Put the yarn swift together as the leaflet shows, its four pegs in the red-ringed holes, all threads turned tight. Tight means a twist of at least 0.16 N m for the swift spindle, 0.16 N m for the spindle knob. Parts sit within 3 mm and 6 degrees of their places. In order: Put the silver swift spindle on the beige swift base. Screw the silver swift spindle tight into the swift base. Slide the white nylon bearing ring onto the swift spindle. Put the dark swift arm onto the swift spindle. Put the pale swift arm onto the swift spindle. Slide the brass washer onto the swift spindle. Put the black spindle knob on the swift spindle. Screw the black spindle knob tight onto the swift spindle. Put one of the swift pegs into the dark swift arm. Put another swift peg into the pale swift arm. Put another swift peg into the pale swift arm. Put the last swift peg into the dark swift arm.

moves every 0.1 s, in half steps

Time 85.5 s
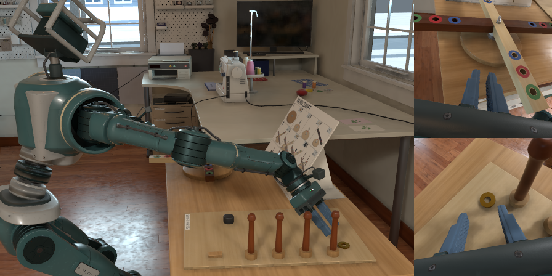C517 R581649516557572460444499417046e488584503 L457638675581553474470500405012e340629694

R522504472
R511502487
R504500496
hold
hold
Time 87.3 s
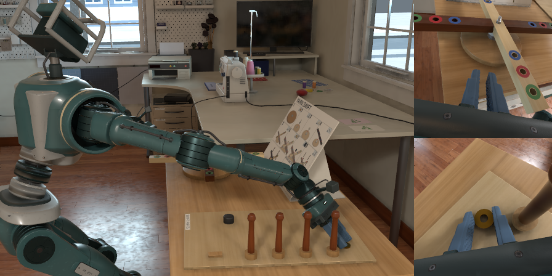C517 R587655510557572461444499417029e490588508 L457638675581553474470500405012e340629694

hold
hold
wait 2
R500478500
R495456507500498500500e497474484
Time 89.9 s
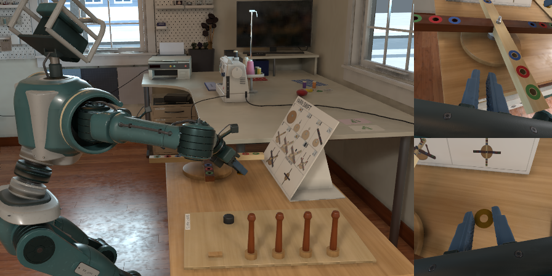C517 R524636602560572534550499413028e491581510 L457637675581553474470500405012e340628693

R432492594502468500500
R432490594500466500500
R432490592500466500500
R432490592500468500500e518496571
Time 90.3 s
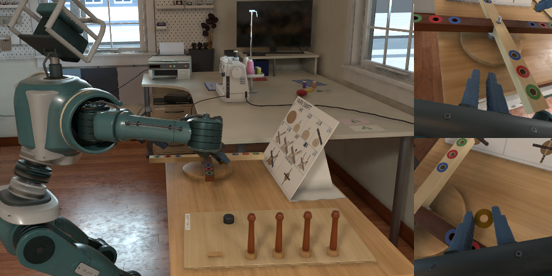C517 R509634622550572548570499428028e496581523 L457638675581553474470500405012e340628693

R432492590500478502500e516494587
R436490588500486500500e512496593
R444492575
R455492560
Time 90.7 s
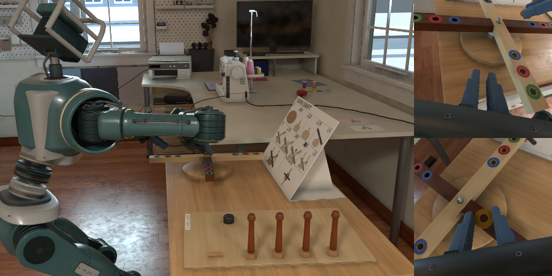C517 R496633640544572554578499437028e499580542 L457638675581553474470500405012e340629693

R466494545
R477498532
R487498517
R496498504
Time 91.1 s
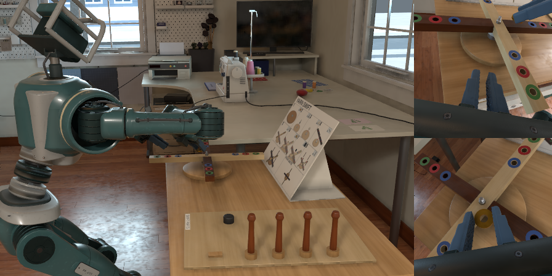C517 R490632648544572554578499437028e498581551 L457637675581553474470500405012e340629694

hold
hold
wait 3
R502500498
hold
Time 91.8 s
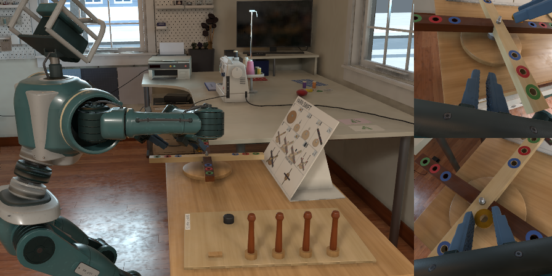C517 R490632648544572554578499437028e498581551 L457638675581553474470500405012e340629694

hold
hold
R509504515
R519506528
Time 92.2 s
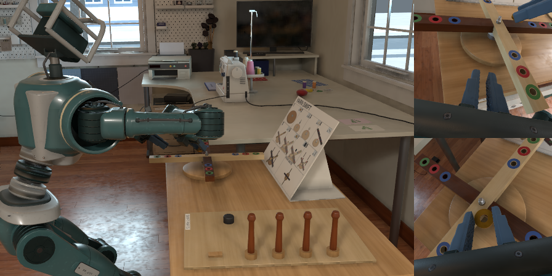C517 R491632648544572554578499437028e498582552 L457637675581553474470500405012e340629694

R523508536e496498526
R523508534
R518510522
R509516511
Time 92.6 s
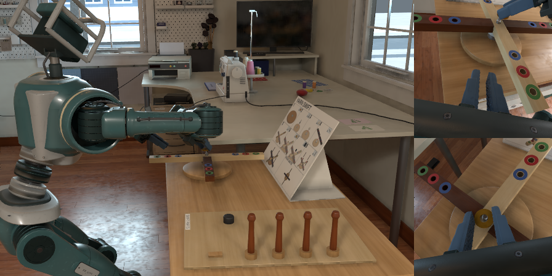C517 R496634655544572554578499437028e498582556 L457638675581553474470500405012e340628693

R502518504
R500520502
R500518500
R500516500
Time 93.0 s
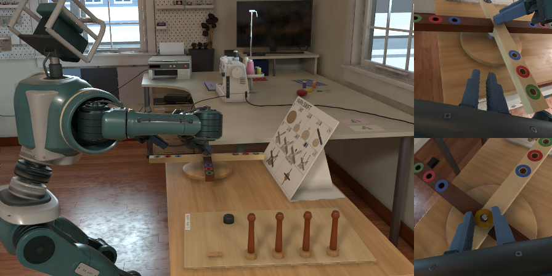C517 R496638656544572554578499437028e497584557 L457638675581553474470500405012e340628693

R500512500
hold
R498502500
hold
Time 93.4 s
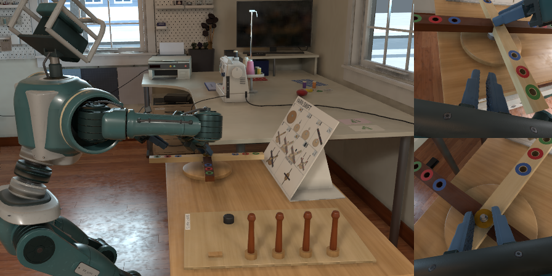C517 R497639656544572554578499437028e497585557 L457638675581553474470500405012e340628693

R498502500500500502516
hold
hold
hold
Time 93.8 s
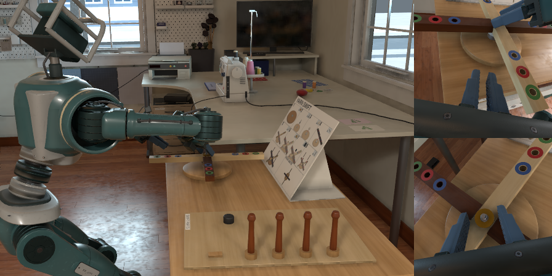C517 R496639656544572554578500437044e497585557 L457637675581553474470500405012e340628693

R500498500
R500480498
R501460492498498500506
R505458465494492503500
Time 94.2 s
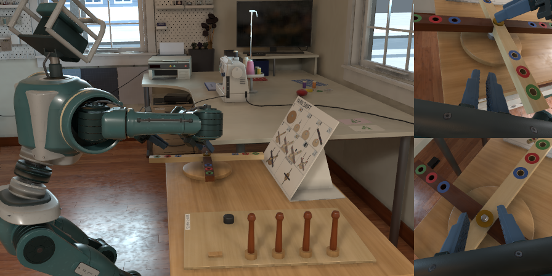C517 R496634654543573554579499438048e498583556 L457638675581553474470500405012e340628693

R510470435489484507500e510462429
R512488411485480511500e506466407
R513502400481476512500 Le502502498
R513510394479474512500
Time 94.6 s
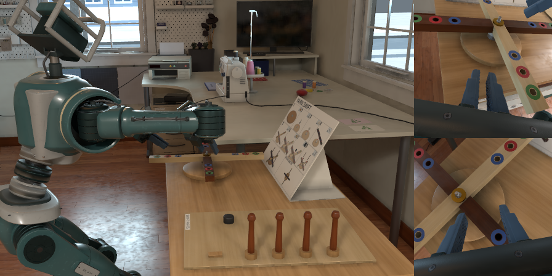C517 R499632635529581550587499451050e499577537 L457638675581553474470500405012e340628693

R514514390479474512500
R514510388479474510500
R514510390479474510500e472488414
R514510390477476508500
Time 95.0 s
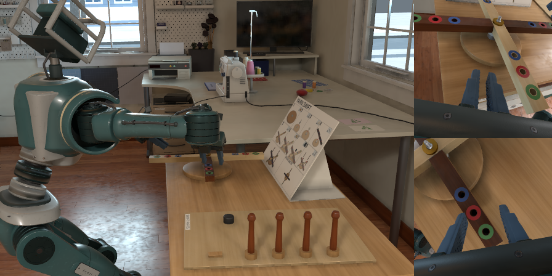C517 R502634612514590542595500469050e494575516 L457638675581553474470500405012e340629693

R514510388476476506500
R516510386476474506500
R516510388476474506500
R518508388474474504500
